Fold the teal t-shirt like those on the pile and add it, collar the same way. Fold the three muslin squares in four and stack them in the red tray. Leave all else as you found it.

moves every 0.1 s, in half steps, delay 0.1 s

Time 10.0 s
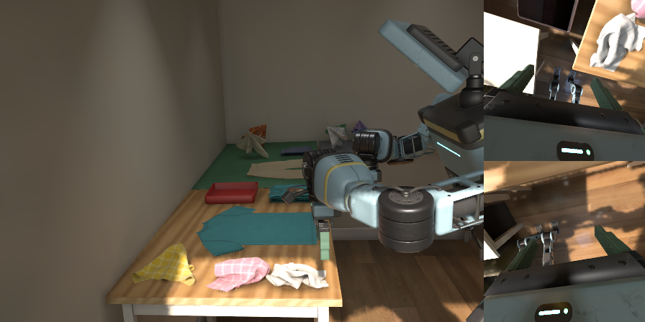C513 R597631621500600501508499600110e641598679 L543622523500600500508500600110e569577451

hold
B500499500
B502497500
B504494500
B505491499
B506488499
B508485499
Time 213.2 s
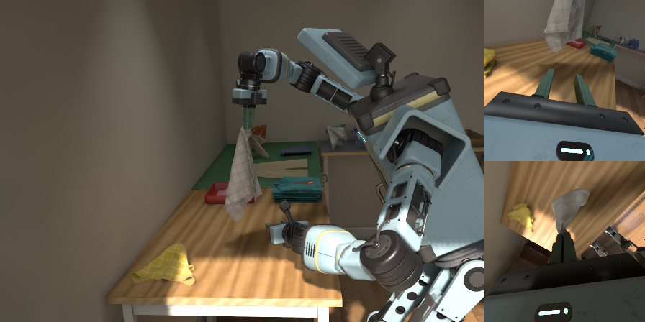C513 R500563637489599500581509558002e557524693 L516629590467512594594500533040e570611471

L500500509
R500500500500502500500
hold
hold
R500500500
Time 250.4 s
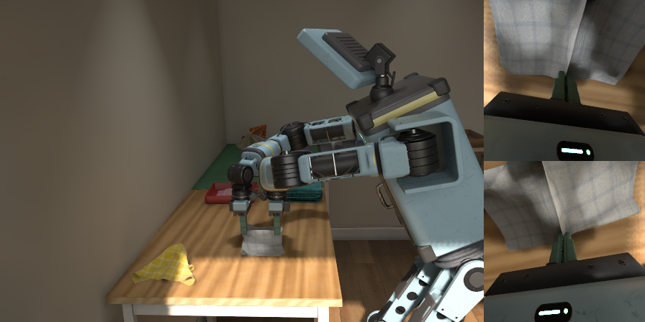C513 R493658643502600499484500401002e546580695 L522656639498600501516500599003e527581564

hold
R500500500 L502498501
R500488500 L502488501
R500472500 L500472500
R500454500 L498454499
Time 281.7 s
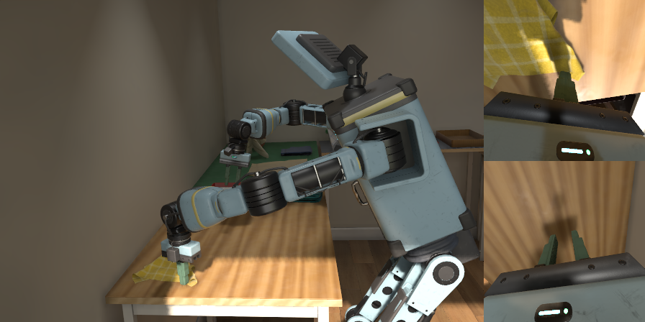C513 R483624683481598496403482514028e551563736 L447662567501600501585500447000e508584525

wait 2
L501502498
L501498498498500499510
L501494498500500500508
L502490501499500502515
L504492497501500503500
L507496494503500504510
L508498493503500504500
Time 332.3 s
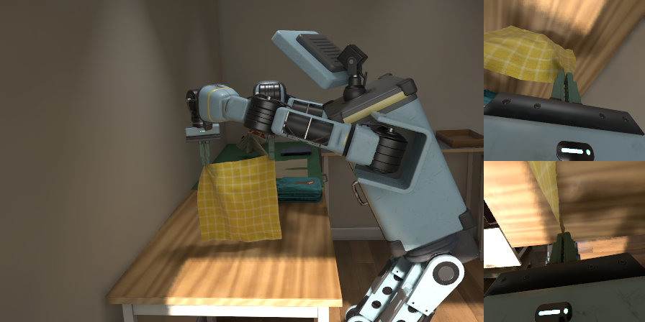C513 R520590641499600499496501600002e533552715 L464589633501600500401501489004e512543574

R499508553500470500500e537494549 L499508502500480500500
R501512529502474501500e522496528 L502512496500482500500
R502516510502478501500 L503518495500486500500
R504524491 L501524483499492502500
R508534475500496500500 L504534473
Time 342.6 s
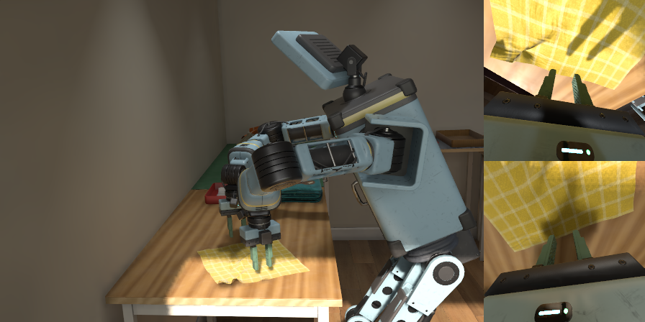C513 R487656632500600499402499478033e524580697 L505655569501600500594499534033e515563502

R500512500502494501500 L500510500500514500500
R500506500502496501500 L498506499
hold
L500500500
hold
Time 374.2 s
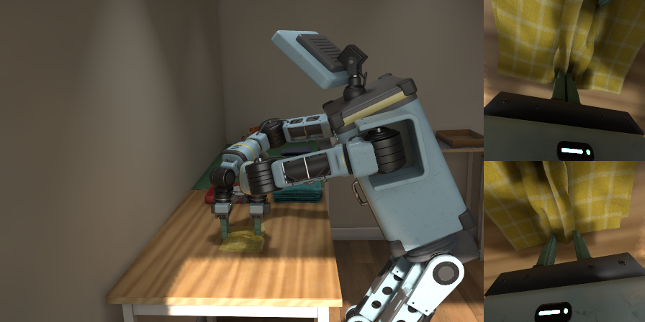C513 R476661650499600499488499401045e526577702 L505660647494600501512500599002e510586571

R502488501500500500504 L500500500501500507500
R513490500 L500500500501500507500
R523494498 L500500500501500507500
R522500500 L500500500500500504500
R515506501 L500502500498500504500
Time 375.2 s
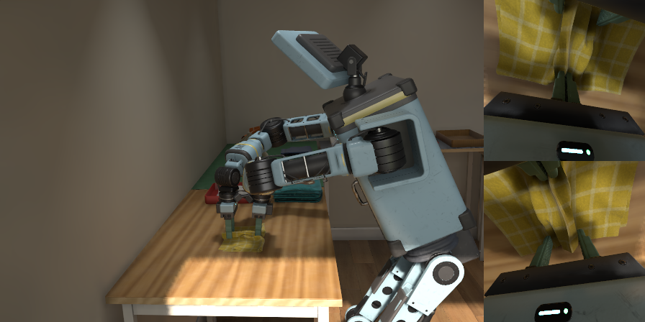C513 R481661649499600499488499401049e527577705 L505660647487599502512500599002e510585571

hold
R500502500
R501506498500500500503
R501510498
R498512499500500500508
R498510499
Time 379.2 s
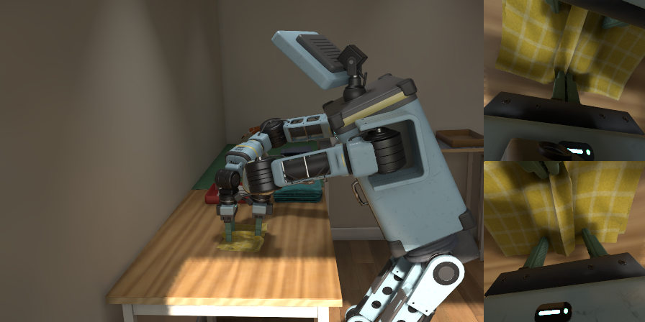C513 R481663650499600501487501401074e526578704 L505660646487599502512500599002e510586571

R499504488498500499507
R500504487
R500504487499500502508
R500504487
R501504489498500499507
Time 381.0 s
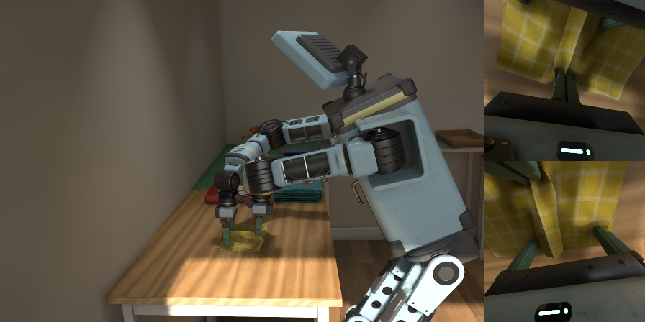C513 R480663645499600502488501401110e525578700 L505660647487599502512500599002e510586571

hold
hold
R500504500500500500500
hold
R500504500503500499500
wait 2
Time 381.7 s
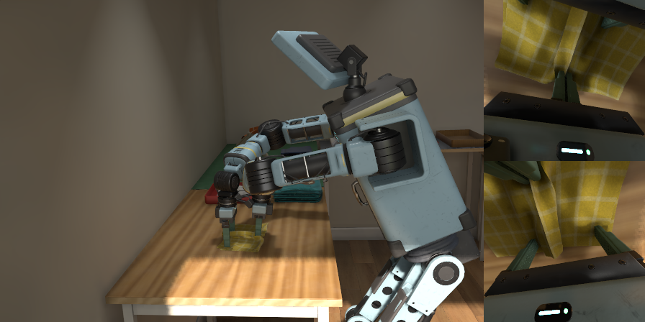C513 R480663644500600503488503401109e524578699 L505660647487599502512500599002e510585571

hold
R502498501
R502492501500500500495
R500488500
R501488503500500500490
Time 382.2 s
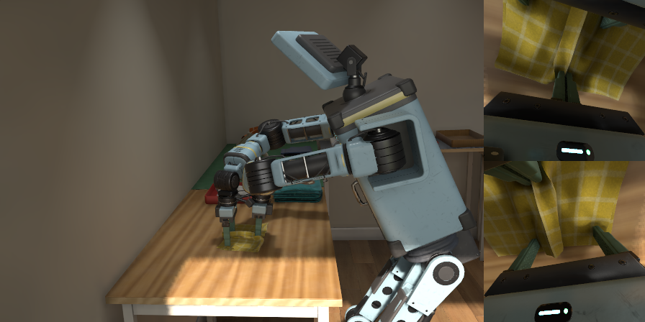C513 R480662644500600502488502401104e525577700 L504660647487599502512500599002e510586571

R501492512500500500483
R502498519500500500476
R502500523
R504500524500500500486
R502504519
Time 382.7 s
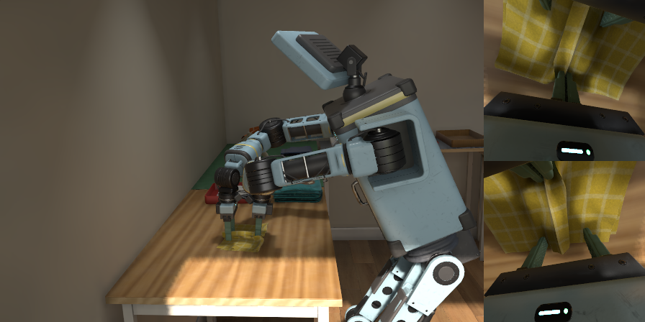C513 R481661649499600502488502401060e526577704 L504660647487599502512500599002e510585571

R501508512
R499514506
R499516502e498502495
R500512500
R500504500500500500497
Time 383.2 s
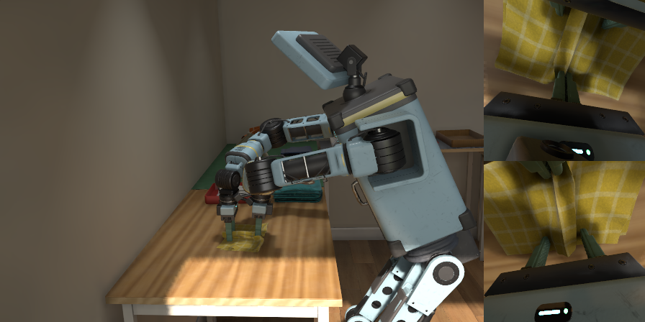C513 R481663651499600502488502401060e527577704 L504660647487599502512500599002e510585571

R500504500500500500496
R500504500
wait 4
R500504496500500500506
R499504493500500500514
R499504488
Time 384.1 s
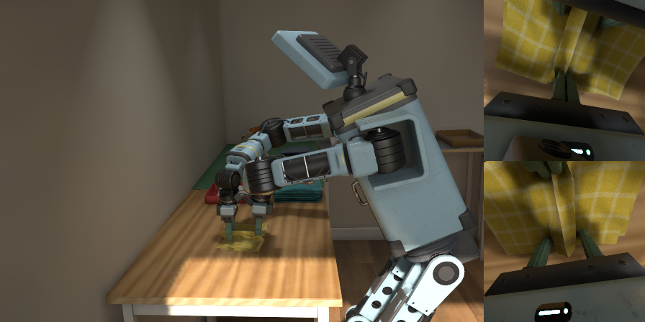C513 R481663650499600503488502401066e526577703 L505660647487599502512500599002e510585571

R500504487500500500509
R499504484
R500504487500500500508
R500504487
R499504488500500500509
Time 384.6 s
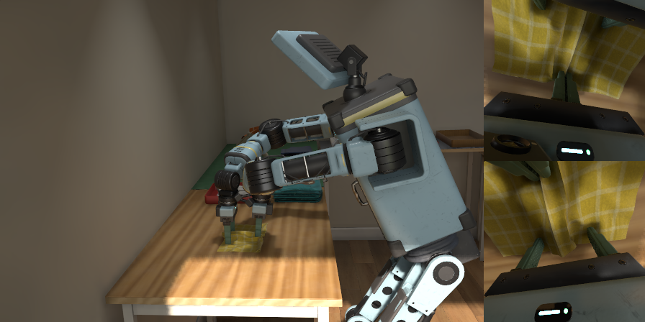C513 R480663647499600502488502401086e525578701 L505660647487599502512500599002e510585571

R500504491
R500504491500500500508
hold
R501504494501500498507
R500504496
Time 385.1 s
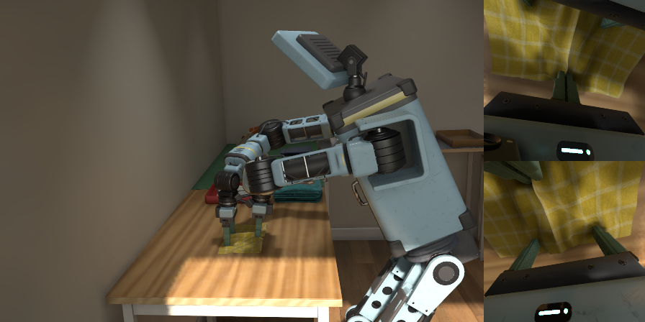C513 R480663645499600502488502401108e525578700 L505660647487599502512500599002e510585571

hold
hold
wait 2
R501496498
R500490500500500500497
R500482500
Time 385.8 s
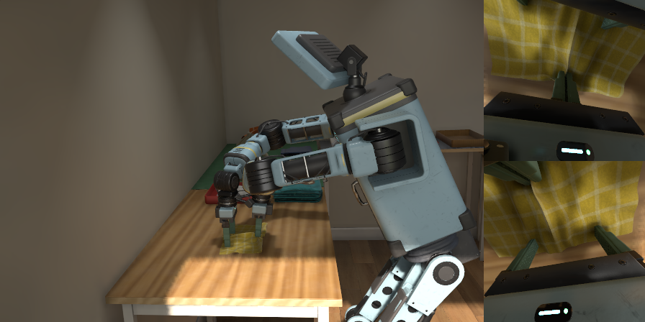C513 R480663644500600502488502401106e525578700 L505660646487599502512500599002e510585571

R502480501500500500481
R502482505
R502486510500500500474
R502488514
R503494517500500500473
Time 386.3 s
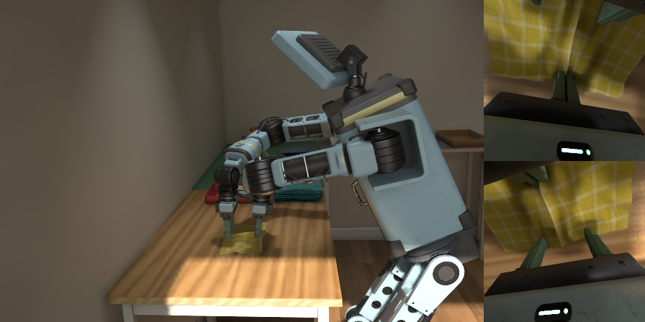C513 R481658646499600502488502401067e526575702 L504660647487599502512500599002e510585571

R502502514
R502510510500500500489
R501518507
R500522504e498506495
R500522500
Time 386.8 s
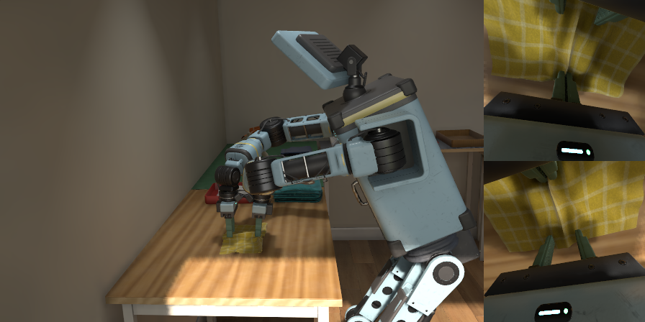C513 R481661649500600502488502401042e526576704 L504660647487599502512500599002e510585571

R498520499
R500514500
R500506500
hold
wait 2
R500504500500500500496
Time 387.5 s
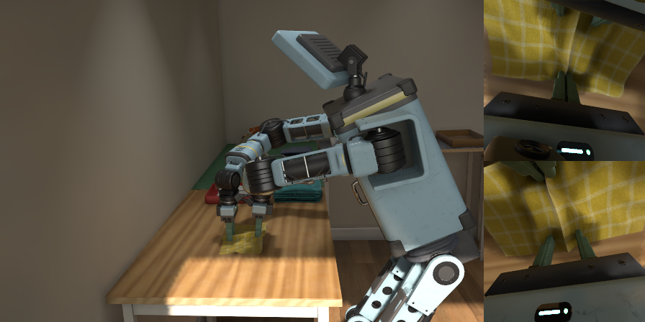C513 R481663649500600502488502401042e526578703 L505660646487599502512500599002e510585571

hold
hold
hold
R500504500500500500496
hold
hold
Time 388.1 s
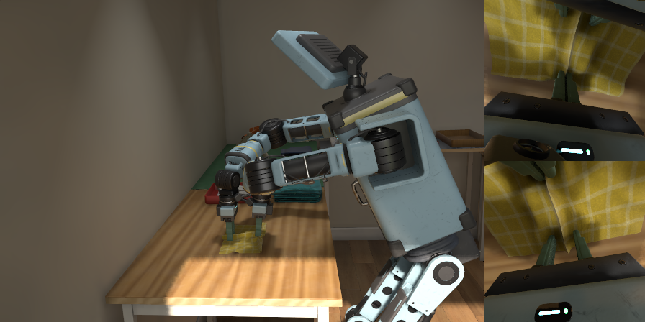C513 R481663649500600503488503401034e526577703 L505660647487599502512500599002e510585571

R501504498498500499497
R501504498498500499490
hold
R500504500499500502509
hold
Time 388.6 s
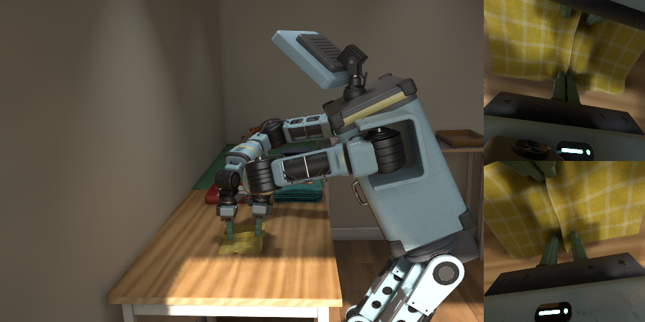C513 R481663649500600502488502401025e526578703 L505660647487599502512500599002e510585571

R500504500500500500500
hold
hold
R500504500500500500496
hold
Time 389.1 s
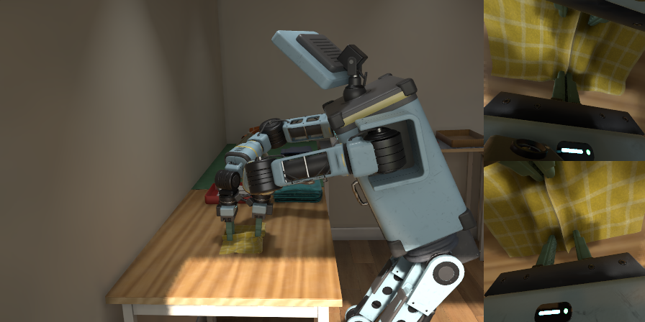C513 R481663649499600502488502401033e526578703 L505660647487599502512500599002e510585571

hold
hold
R500504500500500500496
hold
R500504500498500499495
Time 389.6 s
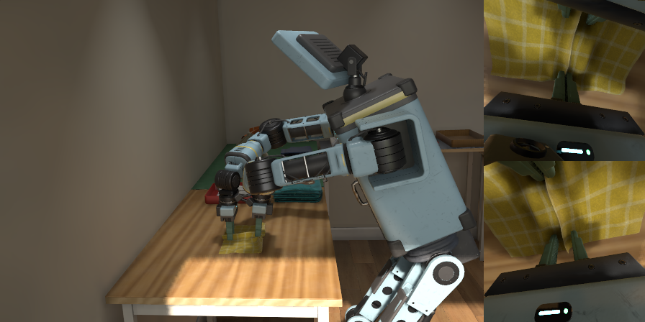C513 R481663649500600503488503401026e526578703 L505660647487599502512500599002e510585571

hold
hold
R500504500499500502496
hold
R501504498500500500500
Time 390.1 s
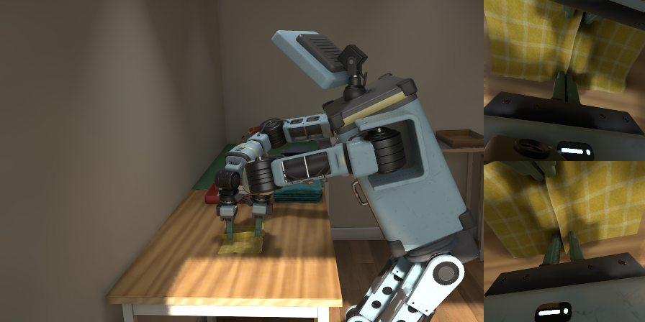C513 R481663649499600502488502401017e526578703 L505660647487599502512500599002e510585571

hold
R500504500500500500495
hold
hold
hold
R501506498498500499497
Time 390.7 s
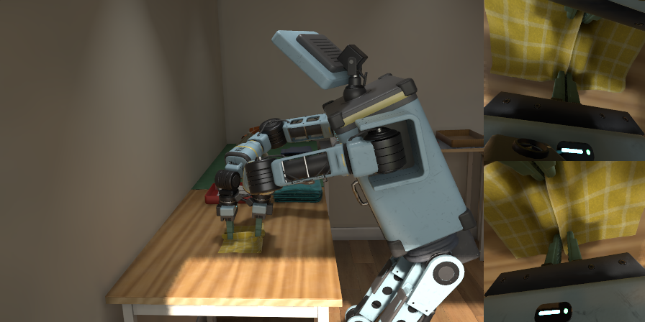C513 R481663649499600502488502401013e526578703 L505660647487599502512500599002e510585571

R501506498500500500505
R500504500500500500500
hold
R501506498498500499506
hold
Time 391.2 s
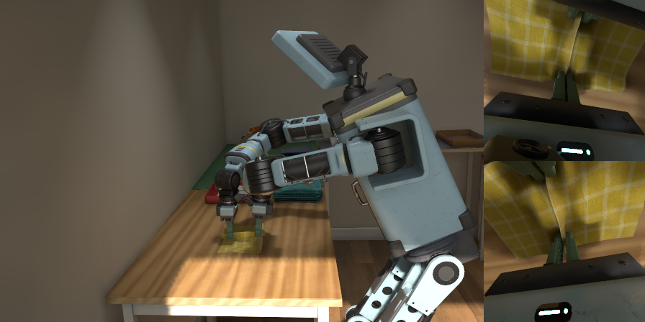C513 R481663649500600502488502401005e526578703 L505660647487599502512500599002e510585571

R501504498500500500490
hold
hold
R502506501
hold
hold
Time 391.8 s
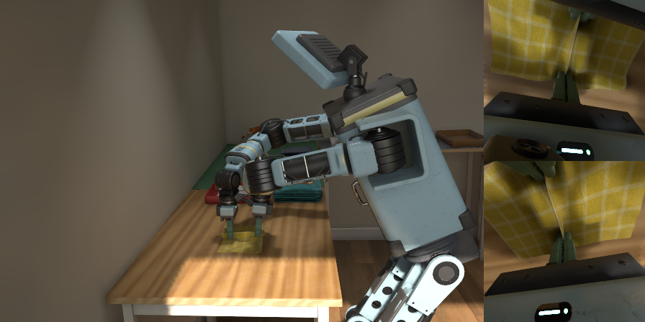C513 R481663649499600502488502401002e526578703 L505660647487599502512500599002e510585571

hold
R500504500
R500502500
R501500498
R503496499
R500494500
R500492500
R500494500
R500496500
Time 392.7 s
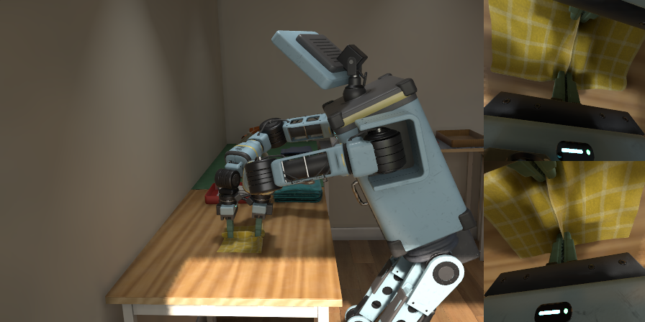C513 R481662649500600502488502401002e526577703 L505660647487599502512500599002e510585571

hold
hold
hold
R500492500498500499500 L500492500
R500482500496500498500 L500482500
R500470500495500497500 L500472500
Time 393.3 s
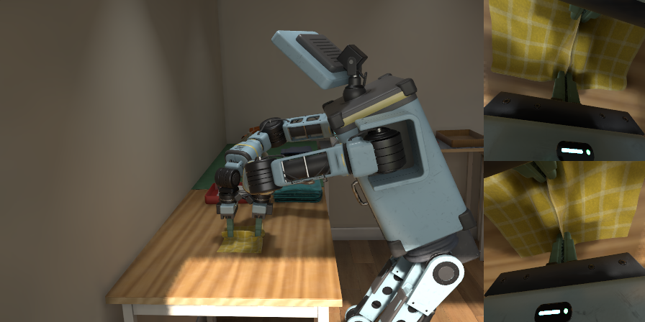C513 R481660649500600501488501401002e526576704 L505659647487599502512500599002e510584570

R502466501495500496500 L500464500e493474497
R502462501 L498460499
R500460500499500497500e500474504 L498462499
R500460500500500496500 L500462500
R502464501 L500464500
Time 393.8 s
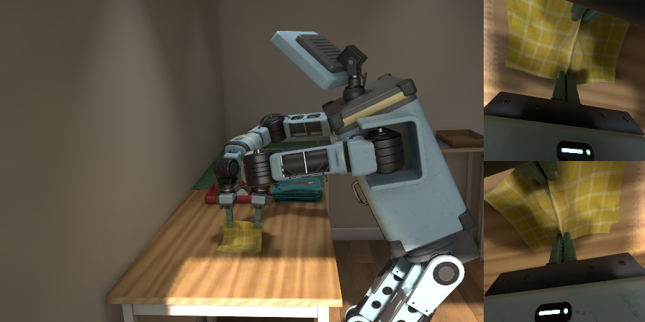C513 R481650649503600499488499401002e527571706 L504649646487599502512500599002e508578569

R502474501499500497500 L500472500
R499482502 L500482500
R500492500 L500492500
hold
hold
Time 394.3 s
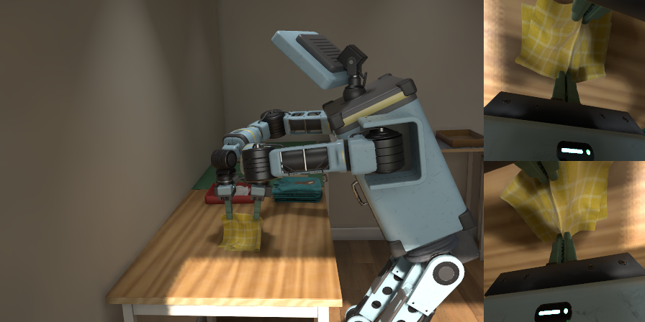C513 R481645649504600498488499401002e527569707 L504644646487599502512500599002e508576569

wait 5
R500500500500500500510
R500500500500500500506
hold
hold
R500500500500500500512
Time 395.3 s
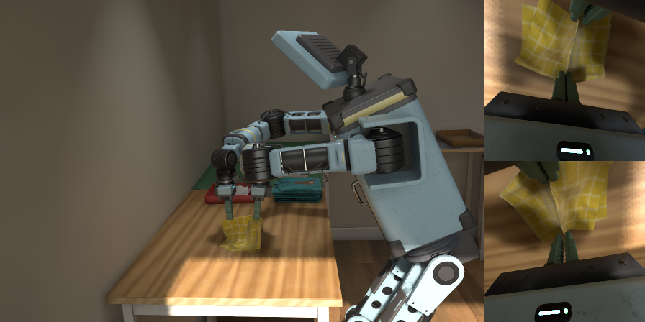C513 R481645649504600498488499401006e527569707 L504644646487599502512500599002e508576569

hold
hold
hold
R500500500500500500513
hold
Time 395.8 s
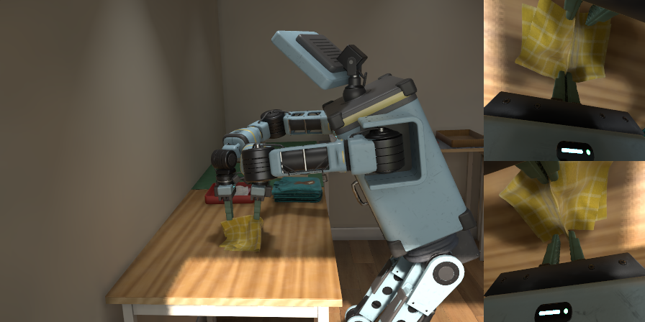C513 R481645649504600498488499401031e527569707 L504644646487599502512500599002e508576569

R498502499500500500512
R498504499
R500504500499500502512
R500506500
R500508500501500503509
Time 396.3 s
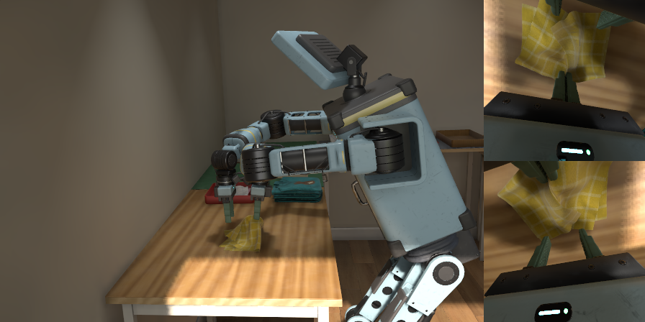C513 R481646649503600498487498401055e527569707 L504644646487599502512500599002e508576569

R498508499
R498506499500500500505
hold
R500502500
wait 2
R497498507500506500497 L500508500
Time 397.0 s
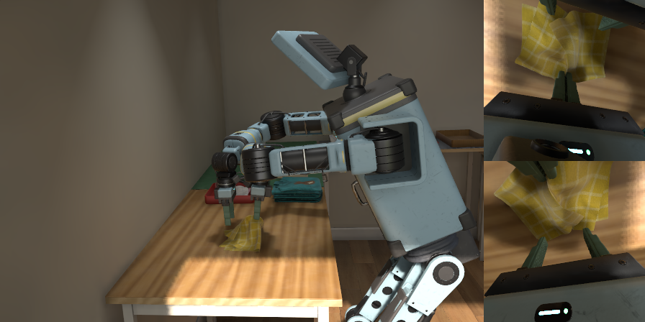C513 R481648649503600498488499401069e527570707 L504644646487599502512500599002e508576569

R493496514501514503492 L500518500
R488496521501524503500 L502528501501500498500
R486496524500530500495 L502532501
R486496524500534500500e505492509 L500532500499500497500
R488496525501534503495 L500528500
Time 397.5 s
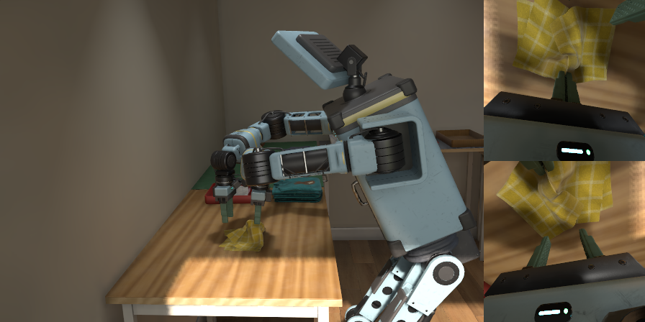C513 R478647654502600498468499405057e528569709 L505650646489599502512500599002e508580570

R489498523501534503500 L500524500499500497500
R491500523499534502497 L500520500499500497510
R492500521500532500500 L500510500501500498505
R494502522500532500497 L500506500500500500508
R494504522500534500500 L500504500500500500497
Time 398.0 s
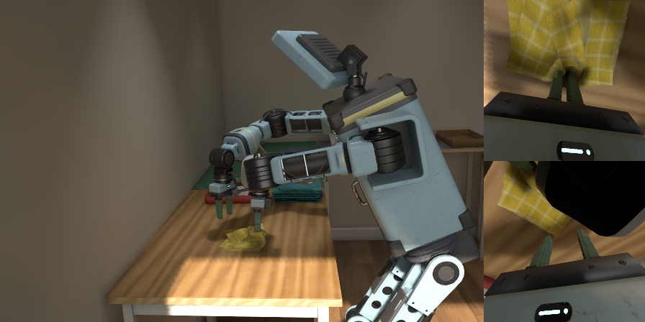C513 R476646660500600499440499420045e530569712 L504655647491600501512500599005e509583570

R494504522500534500497 L500504500500500500511
R495506520500532500500e504496506
R496506518500532500497 L500502500500500500509
R498506514500534500500 L500500500
R498508513499534497496 L500494500500504500500
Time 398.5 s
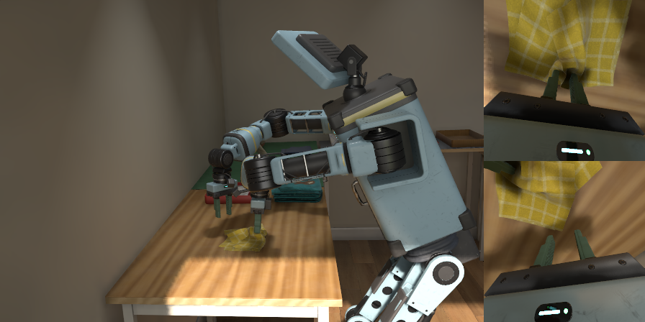C513 R475648665499600499418498443040e531569714 L505656647491600501513500599022e509584570

R498506510498532499500 L499476497500510500500e495480497
R498506508500532500497 L499460497498514499504e492470494
R499506506500534500500 L500454496498514499500e493470497
R498506504500532500500 L501456494498516499500
R497504501500522500500 L497470492498522499500
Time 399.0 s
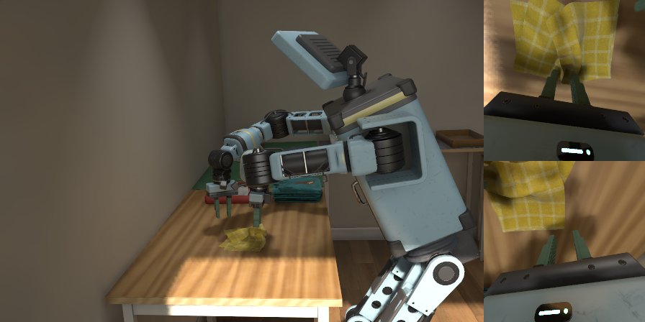C513 R474650668499600499404499471033e532570715 L504647646491600501523501597026e508577568

R500506500501512498500 L494488488497528496500
R500504500500506500500 L487494485497532496500
R501502498500504500500 L483496481499534497500
R501502498500504500500 L481498475500534496500
R500502500500504500500 L475496473498532495503
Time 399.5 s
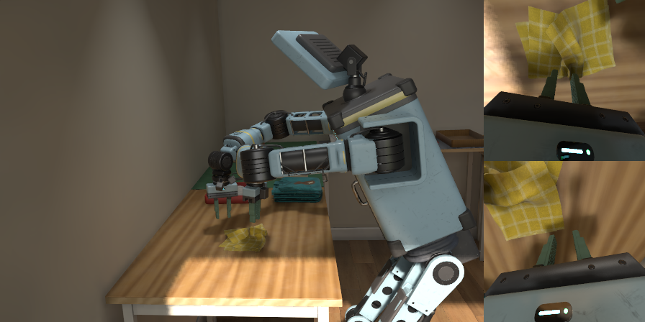C513 R474651668499600499402499481033e532571715 L501644642494600502549501587026e506576563

R500502500500504500500 L473498474497532496500
R500502500500504500500 L471498473497534496500
R501502498500504500500 L470498475498534495500e496492480
R501502498500504500497 L468500478500532496500
R501502498498504499500 L472500484499532497500
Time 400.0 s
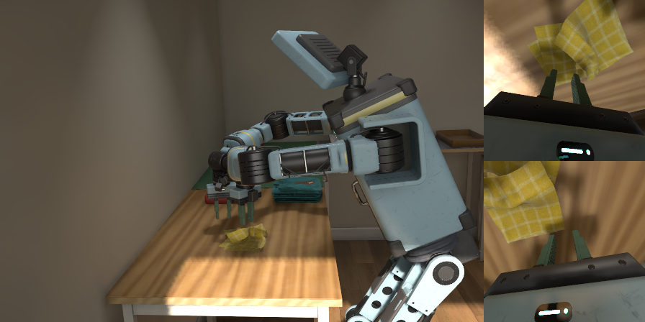C513 R474651667499600499401499485032e532571714 L494643635499600501574500567029e505575558

R501502498498504499500 L473500487497534496500
R500502500500504500500 L476500495497534496500
L479502499499532497500
L478502500500534500500
R499502497 L477504502502534501500
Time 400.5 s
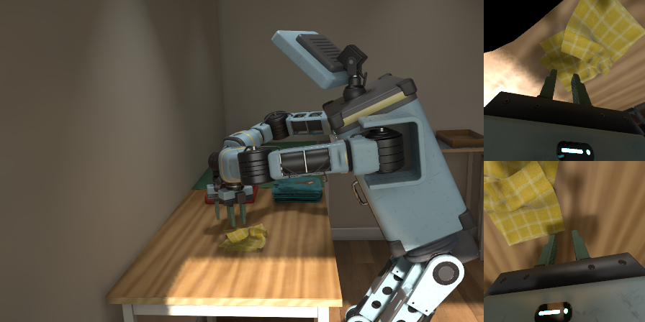C513 R474652667499600499401499488030e532572714 L487644632502600500591499541029e505576559

L479506503502532501500
L479508503500532500500
R500500500 L477508502500534500500e502498514
R501500498 L477510502500534500500
R501500498 L477510502502534501500
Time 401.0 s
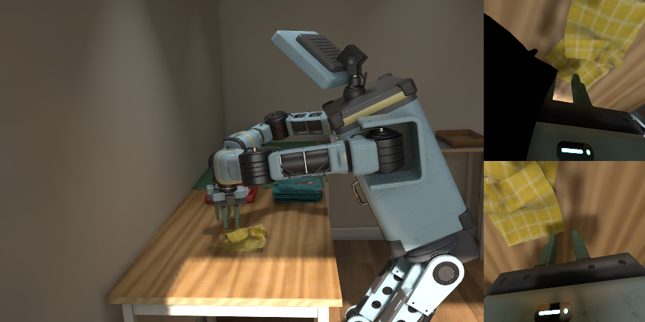C513 R474652667499600499401499488030e531572714 L480645633502600500599498511029e506576562

L477514502502534501500
R501502498 L475514501499534502500
L477514502500532500500
L479514501500530500500
L482512500502526501500
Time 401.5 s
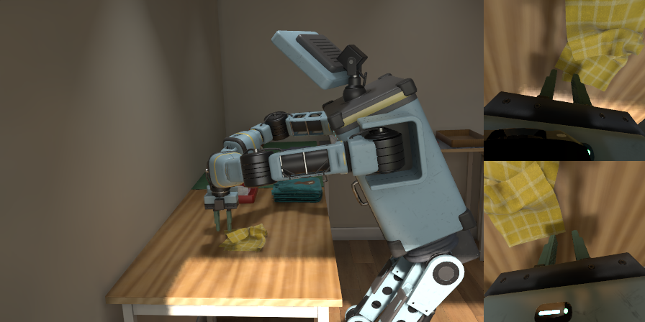C513 R474652666499600499401499488030e531572714 L474649634502600500598498479029e507579566

R499500497 L486510502502520501500
L490506502500514500500
hold
L500502500
hold
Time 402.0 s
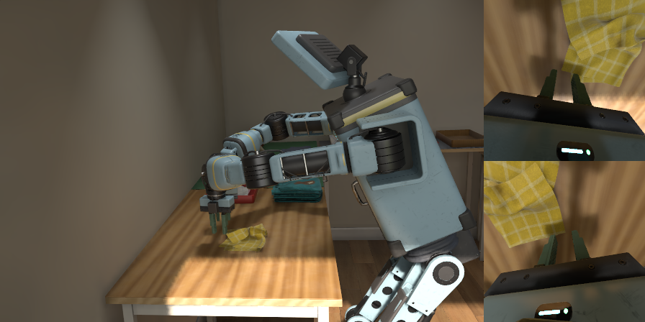C513 R474652666499600499401499488030e531572714 L471651634501600500594499466029e508580568

hold
R504506502501502498497 L501506498500502500500
R507514503500502496493 L505512498500506500493
R509522504500502496500e499504497 L508518497499508497500
R509524504501504494497 L508522497499510497496
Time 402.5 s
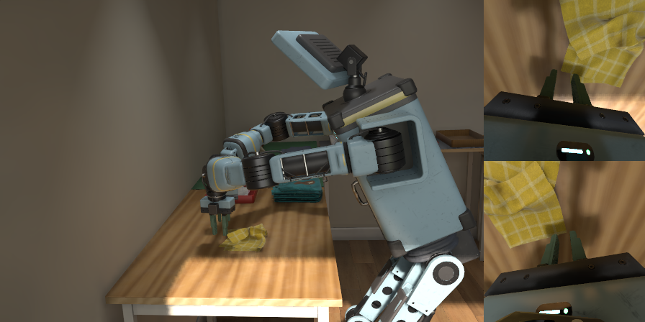C513 R475654666501600499401501489023e531573713 L472653634502600500593498463022e508582568

R508524502501504494500 L507524499499510497500
R506526501 L504524500499508497500
R502522501501502498500 L503522499
R500518500 L500520500
R500514500 L500514500
